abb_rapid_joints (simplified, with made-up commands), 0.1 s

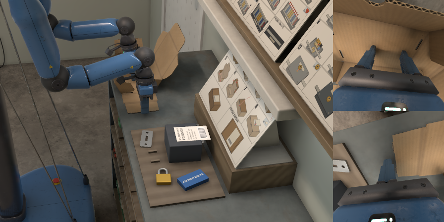R joints -9 4 96 -3 -101 10, 455 -170 24, 0 -5 -100, 3 100 -5, 0. L joints -16 2 97 -2 -92 15, 461 113 16, 13 0 -99, 2 100 0, 66. Torso joints 770. Base. Camera 160 -1668 1124, 20 79 -59, 97 -22 3
T_ROB_R: MoveAbsJ [-8.5,4.1,96.3,-2.9,-101.0,9.5], v10, fine, tool0;
T_ROB_R: g_MoveTo 0.0;
T_ROB_L: MoveAbsJ [-16.0,1.9,97.3,-1.9,-91.9,14.5], v10, fine, tool0;
T_ROB_L: g_MoveTo 65.6;
Set_torso [769.5];
Set_base [0.0,0.0,0.0];

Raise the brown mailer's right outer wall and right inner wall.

T_ROB_R: MoveAbsJ [-9.4,4.4,93.8,-2.8,-98.9,10.5], v100, fine, tool0;
T_ROB_L: MoveAbsJ [-16.0,1.7,95.7,-2.1,-90.2,14.6], v80, fine, tool0;
T_ROB_L: g_MoveTo 66.1;
Set_torso [768.5];
Set_base [-0.1,-0.1,0.0];
